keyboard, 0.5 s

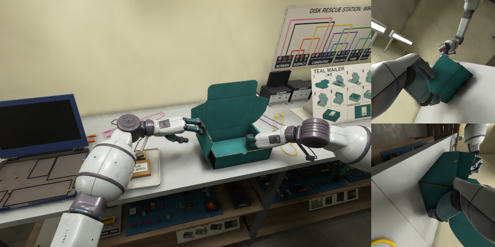R 312 560 643, -10 57 82, -98 9 -18, 3, tips 21 42 155, 30 65 153, 5 65 155. L 17 479 578, 62 68 38, -76 65 7, 56, tips 21 -20 153, 30 -96 154, 6 -96 154. Base. Camera 586, -1 58 81, 100 2 0

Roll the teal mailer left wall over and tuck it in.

R> x3 L> d56 f19 w13 k1 q2 j5
